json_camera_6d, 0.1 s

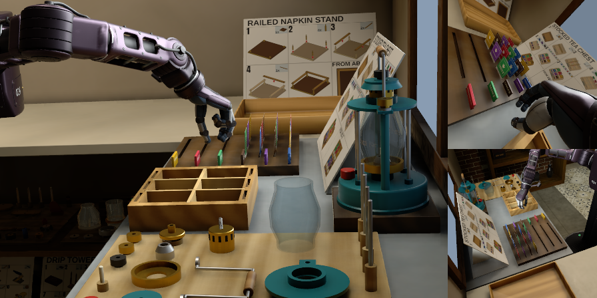R -19 -25 1531, 6 97 26, 90 -16 41, 18, tips 13 24 105, 20 55 105, 6 55 105, -8 33 56, -18 33 50. Base. Camera 1263, -6 -97 -24
{"arm": {"position": [-0.019, -0.025, 1.531], "rotation": [-0.435, -0.207, 0.876, 0.899, -0.159, 0.408], "gripper": 0.018, "thumb": [0.013, 0.024, 0.105], "index": [0.020, 0.055, 0.105], "middle": [0.006, 0.055, 0.105], "ring": [-0.008, 0.033, 0.056], "little": [-0.018, 0.033, 0.050]}, "base": [0.000, 0.000, 0.000]}

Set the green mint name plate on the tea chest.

{"arm": {"position": [-0.016, -0.028, 1.558], "rotation": [-0.255, -0.229, 0.939, 0.966, -0.112, 0.235], "gripper": 0.018, "thumb": [0.013, 0.023, 0.104], "index": [0.020, 0.055, 0.105], "middle": [0.006, 0.055, 0.105], "ring": [-0.008, 0.033, 0.056], "little": [-0.018, 0.033, 0.050]}, "base": [0.000, 0.000, 0.000]}
